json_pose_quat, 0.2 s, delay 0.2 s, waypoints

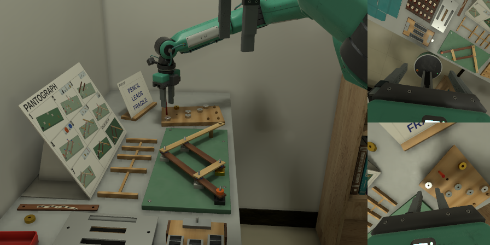R 502 -608 869, 0 -1 -100, -75 -67 1, 35. L 493 73 1237, 0 0 -100, 0 -100 0, 110. Base. Camera 723 698 1361, -20 -90 -40, -98 21 0
{"right": {"position": [0.502, -0.608, 0.869], "rotation": [0.004, 0.913, -0.408, 0.000], "gripper": 0.035}, "left": {"position": [0.493, 0.073, 1.237], "rotation": [0.001, -1.000, 0.000, 0.001], "gripper": 0.110}, "base": [0.000, 0.000, 0.000]}

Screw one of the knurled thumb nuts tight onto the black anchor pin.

{"right": {"position": [0.502, -0.609, 0.860], "rotation": [0.004, 0.913, -0.407, 0.001]}}
